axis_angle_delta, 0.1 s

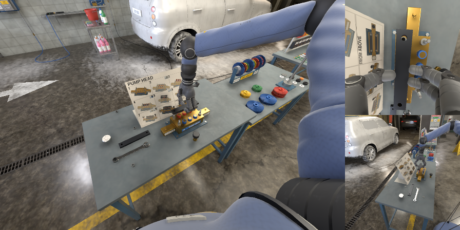R 701 -259 124, -1 0 -100, -96 -28 1, 26, tips 0 -26 158, 15 22 160, -15 22 160. Base. Head -15 46. Camera 135 -28 696, 67 -18 -73, -26 -97 0

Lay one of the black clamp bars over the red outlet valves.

position: 0.0 0.0 -0.7; rotation: -0.24 -0.97 0.00 0.4; gripper: 1.1; thumb: 0.0 1.3 -0.7; index: 0.0 -1.0 -0.5; middle: 0.0 -1.1 -0.4
base: 0.0 0.0 0.0
